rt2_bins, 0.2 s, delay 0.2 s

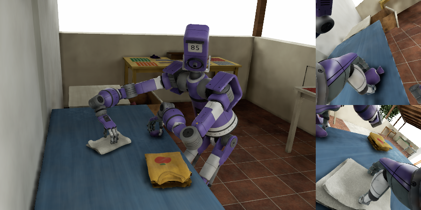R 548 -192 842, 0 -1 -100, -17 99 0, 74, tips 15 2 124, 21 91 125, 4 92 125, -13 92 122. L 246 -150 821, 0 0 -100, -2 100 0, 46, tips 16 -18 124, 21 -78 125, 4 -78 125, -12 -77 121. Base. Camera 1257 1117 1560, -59 -74 -32, -79 61 5

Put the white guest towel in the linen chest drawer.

0 128 128 124 128 128 128 59 128 128 128 128 128 128 128 128 128 128 128 128 128 128 128 128 128 128 174 128 128 128 128 128 128 128 128 128 128 128 128 128 128 128
